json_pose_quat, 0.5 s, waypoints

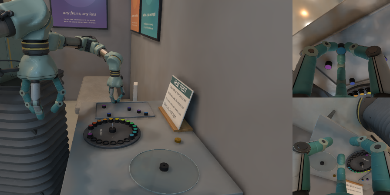R 361 -320 254, 0 0 -100, -30 95 0, 39, tips 0 -28 147, 24 14 147, -24 14 147. L 396 377 35, 0 0 -100, 95 30 0, 17, tips 0 16 146, 14 -8 146, -14 -8 146. Base. Camera 676 -838 491, -7 94 -33, 99 9 5
{"right": {"position": [0.361, -0.320, 0.254], "rotation": [0.002, 0.151, -0.989, -0.001], "gripper": 0.039, "thumb": [0.000, -0.028, 0.147], "index": [0.024, 0.014, 0.147], "middle": [-0.024, 0.014, 0.147]}, "left": {"position": [0.396, 0.377, 0.035], "rotation": [0.000, 0.591, 0.807, -0.002], "gripper": 0.017, "thumb": [0.000, 0.016, 0.146], "index": [0.014, -0.008, 0.146], "middle": [-0.014, -0.008, 0.146]}, "base": [0.000, 0.000, 0.000]}

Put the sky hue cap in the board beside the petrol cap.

{"right": {"position": [0.360, -0.320, 0.254], "gripper": 0.040}, "left": {"position": [0.426, 0.290, 0.088], "rotation": [0.001, 0.612, 0.791, -0.002], "gripper": 0.001, "thumb": [0.000, 0.008, 0.142], "index": [0.002, -0.001, 0.139], "middle": [-0.002, -0.002, 0.140]}}
